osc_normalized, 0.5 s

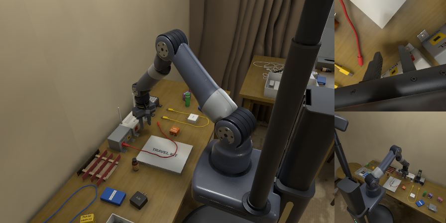R 534 -165 75, 0 0 -100, 48 87 0, 34. Base. Camera -10 667 894, 35 -72 -60, -91 -41 -4

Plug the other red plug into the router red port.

[-0.142, -0.537, -0.009, 0.007, 0.000, -0.536, 0.38, 0.000, 0.000, 0.000]
